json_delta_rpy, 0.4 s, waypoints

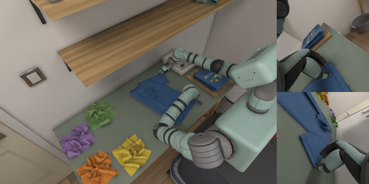R 676 -159 806, 26 1 -97, 11 99 4, 26, tips 13 20 104, 18 59 105, 3 59 105. L 352 -139 805, 0 0 -100, -20 98 0, 26, tips 13 -20 105, 18 -58 106, 3 -58 105. Base. Camera 53 510 1720, 52 -34 -78, -62 -78 -7

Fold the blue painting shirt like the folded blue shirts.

{"right": {"position": {"x": -2.1, "y": 2.6, "z": -13.4}, "rotation": {"roll": -0.2, "pitch": 0.0, "yaw": -0.2}, "thumb": {"thumb_x": -0.1, "thumb_y": -0.8, "thumb_z": 0.2}, "index": {"index_x": 0.5, "index_y": 0.1, "index_z": -0.4}, "middle": {"middle_x": 0.0, "middle_y": -0.1, "middle_z": 0.0}}, "left": {"position": {"x": 0.6, "y": 1.5, "z": -13.3}, "grip": 0.33, "thumb": {"thumb_x": 0.0, "thumb_y": 0.5, "thumb_z": 0.3}, "middle": {"middle_x": 0.0, "middle_y": 0.1, "middle_z": 0.0}}, "base": {"forward": -0.2, "left": -0.2, "turn_left": 0.0}}
